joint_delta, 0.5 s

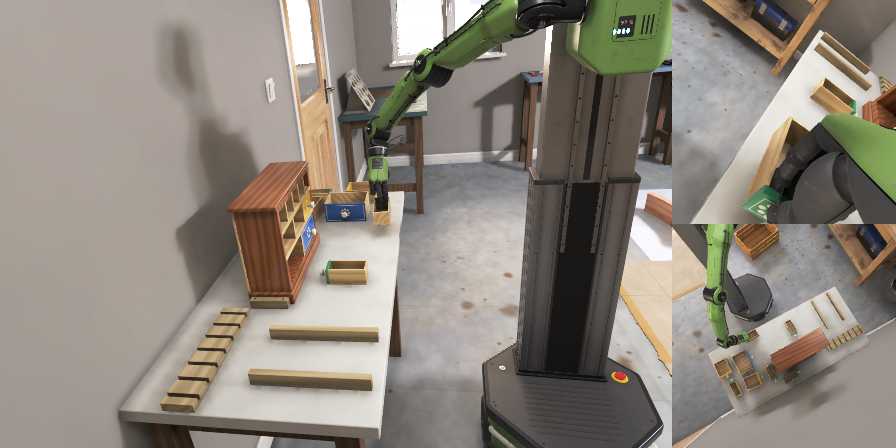R joints -59 44 30 61 41, -139 -576 96, -10 -3 -99, 99 5 -10, 2, tips 15 36 125, 24 53 125, 8 54 126, -10 41 58. Torso joints 883. Base. Camera 1217 -346 663, -87 -26 -42, -23 97 -11

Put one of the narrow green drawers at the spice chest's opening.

R501498497503498498t504525490i497489495m497487493r500500500 B495500449
